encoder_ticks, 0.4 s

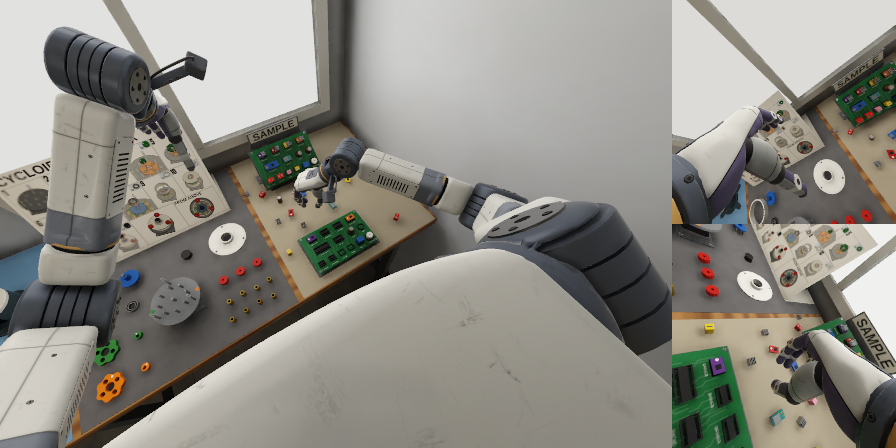R joints 23 44 -37 102 54 -57 -11, 520 -207 78, 0 -1 -100, 73 68 -1, 25, tips 15 27 124, 24 67 125, 7 67 125, -10 41 64, -22 39 59. L joints 58 4 -39 95 17 -108 42, 610 18 335, 0 0 -100, -100 0 0, 96, tips 15 12 123, 21 -106 124, 4 -106 125, -13 -107 122, -28 -104 102. Torso joints 794. Base. Camera 108 -36 690, 44 -27 -86, -53 -85 0
2305,2553,1631,3207,2667,1394,1926,25,15,27,124,24,67,125,7,67,125,-10,41,64,-22,39,59,2703,2093,1602,3125,2236,820,2523,96,15,12,123,21,-106,124,4,-106,125,-13,-107,122,-28,-104,102,794,0,0,2048

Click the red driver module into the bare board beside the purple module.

2446,2429,1549,2976,2847,1356,1568,26,15,27,124,24,67,125,7,67,126,-10,41,66,-21,39,59,2702,2093,1602,3127,2236,820,2523,96,15,12,123,21,-106,124,4,-106,125,-13,-107,122,-28,-104,102,794,0,0,2048
